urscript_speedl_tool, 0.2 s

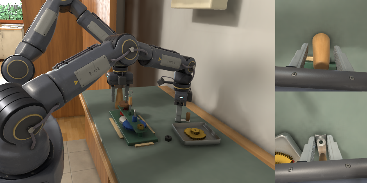R 191 414 916, 0 100 0, 18 0 98, 24. L -66 388 1038, 0 100 0, 94 0 34, 52. Base. Camera 1330, 2 32 95, 100 -5 0

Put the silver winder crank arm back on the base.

speedl(in_tool([0.003, 0.002, 0.000, 0.00, 0.00, 0.00]), a=5) # right
rq_move(213) # right
speedl(in_tool([0.000, 0.000, 0.000, 0.00, 0.00, 0.00]), a=5) # left
rq_move(135) # left
set_base([0.000, 0.000, 0.00])
